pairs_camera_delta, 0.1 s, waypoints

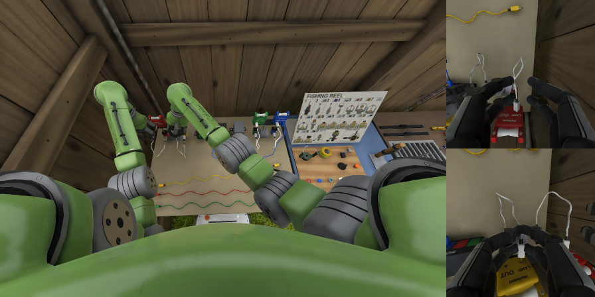R -238 -81 764, -32 47 82, -95 -10 -30, 0, tips 19 -2 145, 18 6 147, -18 11 146, -18 -10 146. L -359 -64 711, 0 43 90, -100 2 -1, 22, tips 18 19 147, 18 -19 146, -18 -19 147, -18 19 147. Base. Camera 812, 0 -45 -90

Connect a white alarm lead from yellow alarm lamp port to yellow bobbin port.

R: position x=+0 y=-4 z=+2 rotation rx=+0.1 ry=+0.0 rz=+0.0 thumb thumb_x=+0 thumb_y=+37 thumb_z=-30 index index_x=+0 index_y=-52 index_z=-53 middle middle_x=+0 middle_y=-50 middle_z=-46 ring ring_x=+0 ring_y=+51 ring_z=-46 | L: position x=+0 y=+0 z=+1 thumb thumb_x=+0 thumb_y=+0 thumb_z=+0 index index_x=+0 index_y=+0 index_z=+0 middle middle_x=+0 middle_y=+0 middle_z=+0 ring ring_x=+0 ring_y=-1 ring_z=+0 | base forward=+0 left=+0 turn_left=+0.0
